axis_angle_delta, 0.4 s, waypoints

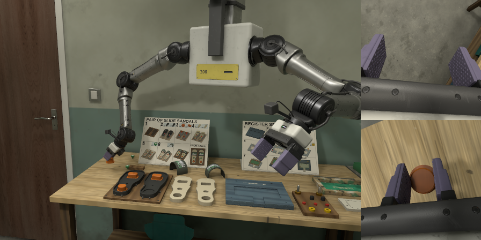R 228 -573 92, 16 -64 -75, -97 -25 0, 34. L 565 375 355, 45 -45 -77, -71 -71 0, 94. Base. Camera 1224 532 576, -83 -53 -19, -54 84 1

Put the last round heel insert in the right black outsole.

right position: 4.4 14.5 1.2; rotation: 0.01 -0.01 1.00 27.2; gripper: 2.4
left position: 0.0 0.0 0.0
